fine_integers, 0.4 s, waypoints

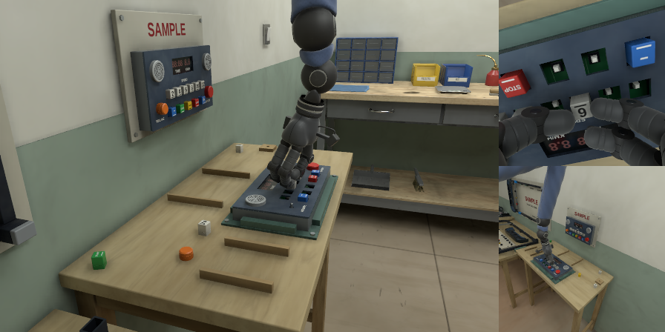R 263 -727 53, 3 -24 -97, 100 -6 5, 11, tips 0 -18 159, 15 17 160, -15 13 159. Base. Camera 1023 -329 404, -78 -53 -34, -55 83 -2
26278,-72748,5319,21363,20080,-2093,1115,0,-1834,15858,1517,1722,16026,-1517,1339,15870,0,0,0

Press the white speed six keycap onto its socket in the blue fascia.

27520,-72423,6299,21680,20322,-89,2049,0,-2243,15870,1517,2131,16034,-1517,2016,15870,-2,-1,-4
